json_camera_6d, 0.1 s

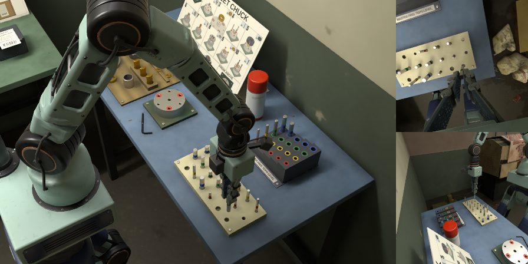R 77 153 1180, 1 67 74, 52 63 -57, 9. Base. Camera 1080, -1 -68 -74
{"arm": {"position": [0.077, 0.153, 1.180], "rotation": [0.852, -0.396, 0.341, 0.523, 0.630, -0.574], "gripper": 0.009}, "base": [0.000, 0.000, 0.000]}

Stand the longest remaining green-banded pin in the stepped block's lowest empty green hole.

{"arm": {"position": [0.098, 0.119, 1.191], "rotation": [0.852, -0.394, 0.345, 0.523, 0.632, -0.572], "gripper": 0.000}, "base": [0.000, 0.000, 0.000]}
